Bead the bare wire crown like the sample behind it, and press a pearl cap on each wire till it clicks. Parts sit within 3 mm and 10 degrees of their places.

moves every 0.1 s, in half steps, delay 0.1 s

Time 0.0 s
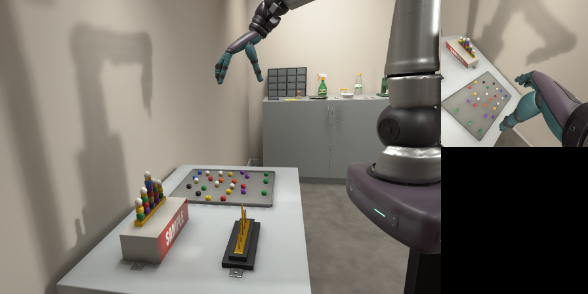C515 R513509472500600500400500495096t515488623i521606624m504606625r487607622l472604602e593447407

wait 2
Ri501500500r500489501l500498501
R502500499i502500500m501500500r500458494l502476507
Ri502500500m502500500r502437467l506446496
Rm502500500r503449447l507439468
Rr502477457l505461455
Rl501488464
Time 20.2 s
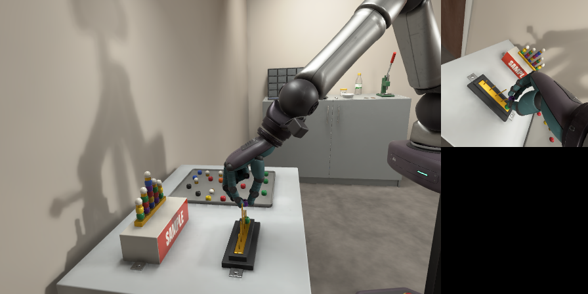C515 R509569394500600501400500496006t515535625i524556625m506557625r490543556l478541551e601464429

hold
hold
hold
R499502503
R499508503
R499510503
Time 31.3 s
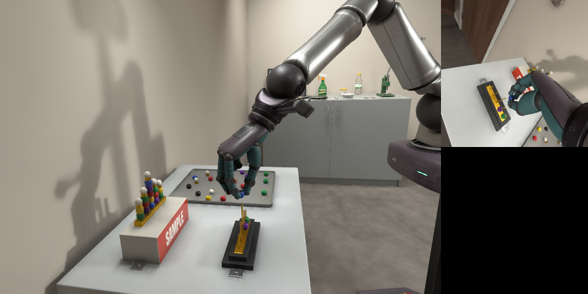C515 R508562389500600500407500463007t515536624i523558625m506557625r490543556l478542551e594466448

hold
hold
R501498502
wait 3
R502498503
hold
hold
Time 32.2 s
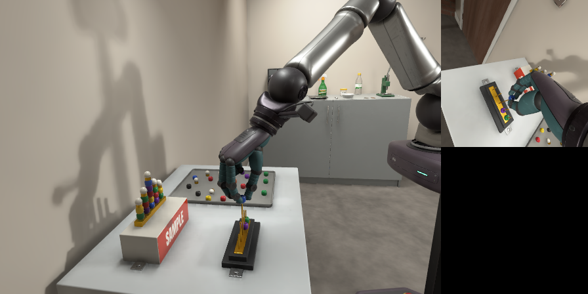C515 R508563388500600500407500463007t515536624i523558625m506557625r490543556l478542551e594466446

R502500503
R502506503
R502510503
R502510503
R502510503
R502508503
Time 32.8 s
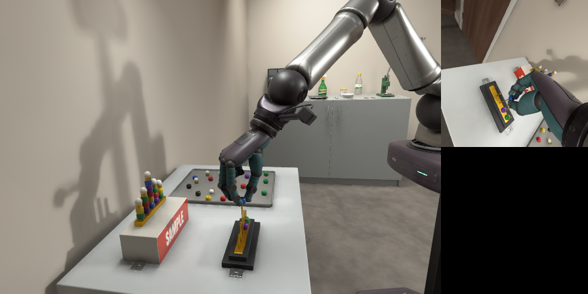C515 R508565388500600500407500463007t515536624i523558625m506557625r490543556l478542551e594466446

R504508502
Rt498511496
hold
R501498502
hold
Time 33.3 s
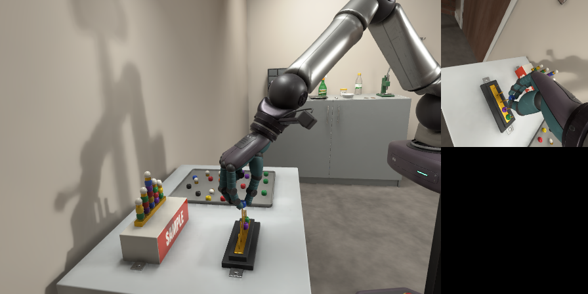C515 R508566388500600500407500463007t515536624i523558625m506558625r490543556l478542551e593467445

hold
R501514502
R503532501
R503548501
R502552503
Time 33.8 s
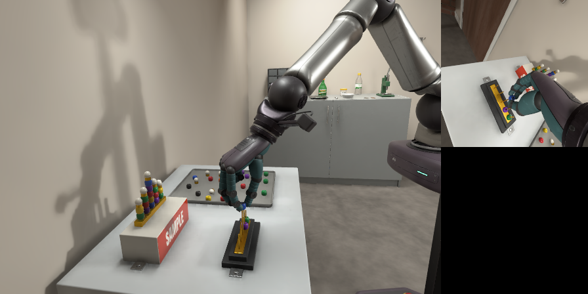C515 R508570388500600500407500463007t514536624i523558625m506558625r490543556l478542551e592468443

R501552502
R501550502
R503542501
R502532503
R503516501
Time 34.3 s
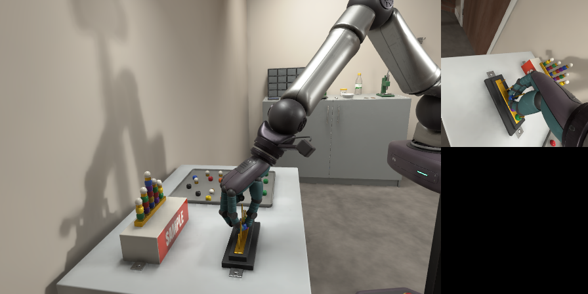C515 R508580388500600500407500463007t514536624i523558625m506558625r490543556l478542551e589471439

hold
hold
R501500502
hold
Rt500508497i500496499m500495497
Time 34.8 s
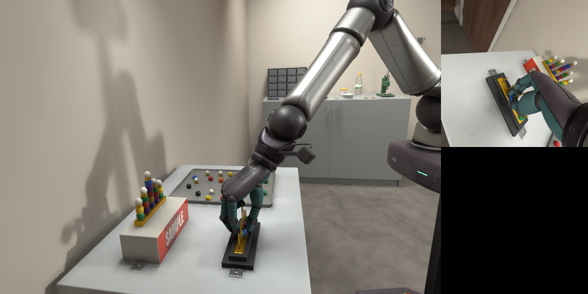C515 R508582388500600500407500463007t514536624i523558625m506558625r490543556l478542551e588472438

R502498503t500503499i500499499m500498499
Rt500499500i500501500m500501500
Rt500497500i499504500m500503500
Rt500495500i500505500m500505500
Ri500504500
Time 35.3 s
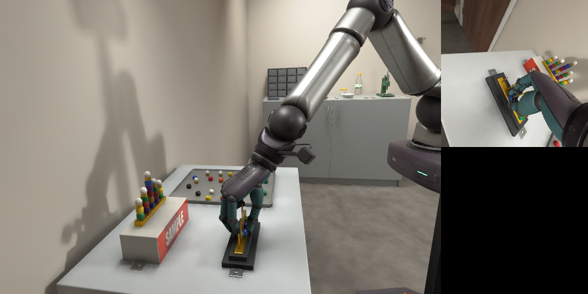C515 R508582388500600500407500463010t514534624i524560625m506559625r490543556l478542551e588472438

Ri500502500m500503500r500499501l500499501
Rr500499502
R501494502r500498506l501498505
R501474502r500499504l501499503e503494520
R501450502r500499507l501499506e510486531
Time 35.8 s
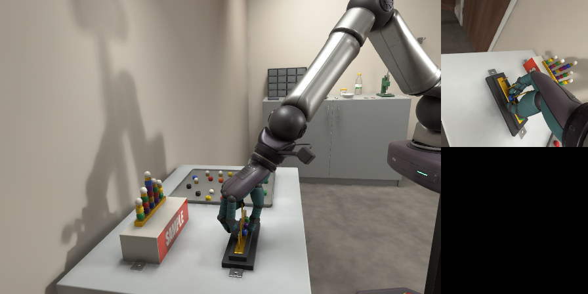C515 R508582388500600500407500463018t514530624i523564625m506564625r490542558l478541553e588472438

R501426502r500499505e518478541
R503414501l500499504
R502420503
R504434510r500500501
R506456532500498500500
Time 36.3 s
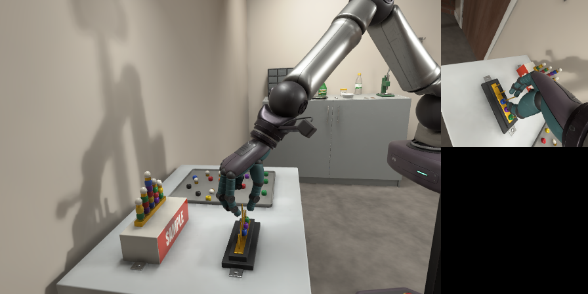C515 R508567388500600500407500463018t514530624i523564625m506564625r490540566l478539559e593467446

R507472557500496500500
R511488590500494500500
R512496615500494500500
R516504629499492498500
R517506633499492498500
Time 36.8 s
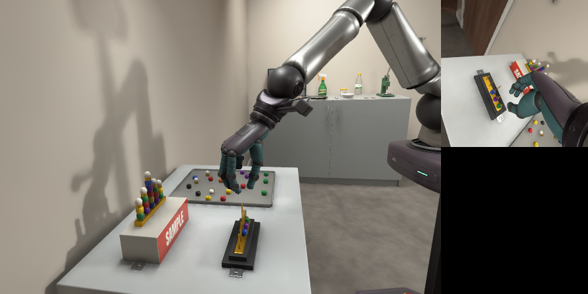C515 R510562404500600500409500460018t514530624i523564625m506564625r490540566l478539559e598464461

R516510636500492500500
R515514634500492500500e525520616
R515516634500492500500
R517518633500492500500
R517520633500492500500
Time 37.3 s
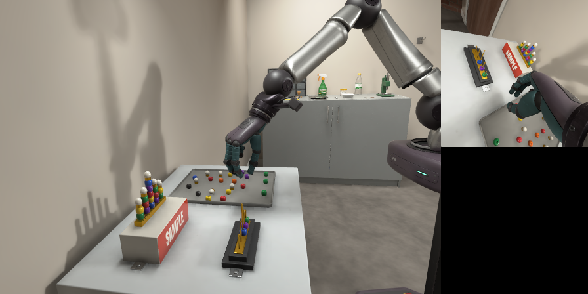C515 R512565430500600500411500454018t514530624i523564625m506564625r490540566l478539559e602466480

R517522633500492500500
R516526632499492498500
R516528632500492500500
R515530627500492500500
R514532618500494500500e538568585
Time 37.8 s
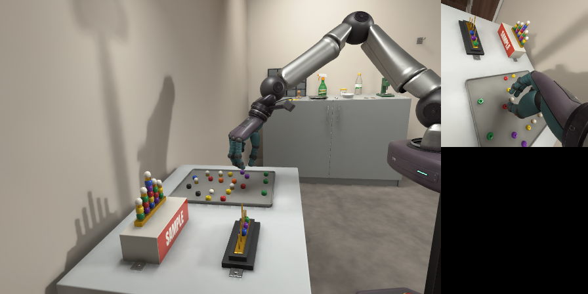C515 R516571462500600500414500449018t514530624i523564625m506564625r490540566l478539559e612479507

R511532601500494500500e532564570
R510532581
R508528554
R506524532500498500500
hold
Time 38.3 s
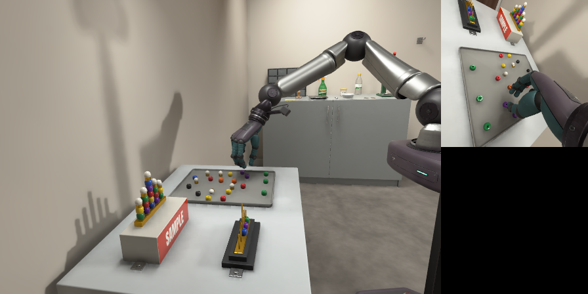C515 R518577480500600500416500446018t514530624i523564625m506564625r490540566l478539559e617489518

R502506503
hold
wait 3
R502498496
hold
hold
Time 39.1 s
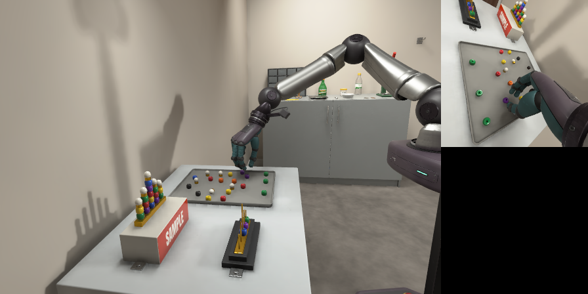C515 R518579482500600500416500445018t514530624i523564625m506564625r490540566l478539559e617491519

hold
R501516497
R501530497
R503540498
R503536498
R502526499
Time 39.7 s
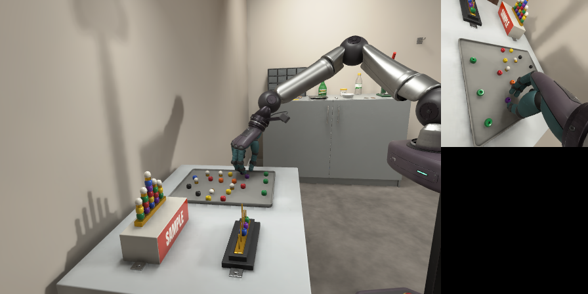C515 R518584481500600500416500445018t514530624i523564625m506564625r490540566l478539559e615493519

R502516499
hold
hold
hold
Rt501504500i500496500m500495500
